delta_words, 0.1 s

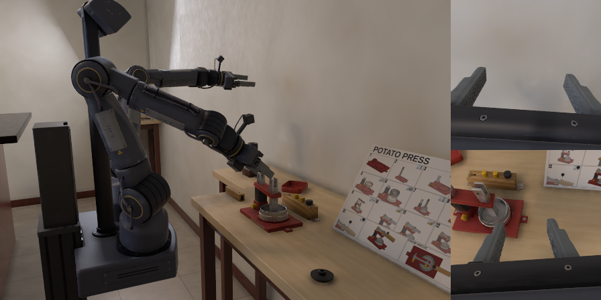R 101 282 1084, 62 64 44, 58 1 -82, 54. L 105 40 1787, 96 10 27, 24 25 -94, 101. Base. Camera 500, 0 20 98, 100 2 0

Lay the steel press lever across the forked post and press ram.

R right 0 tipaway 0 L right 2 down 3 away 3 tipaway 0 B500500500
